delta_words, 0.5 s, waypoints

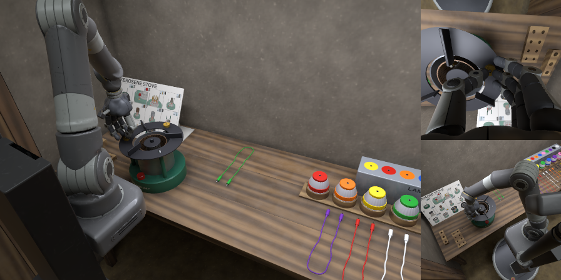R -414 734 1110, -2 100 1, -86 -3 51, 6, tips 0 -16 176, 30 14 178, 0 13 177, -30 15 178. Base. Camera 1764, -5 58 81, 100 8 0

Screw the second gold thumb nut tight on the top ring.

R right 2 down 5 tipnear 1 cw 60 open 7t500499500i500500500m500506504r500500500 B500500500
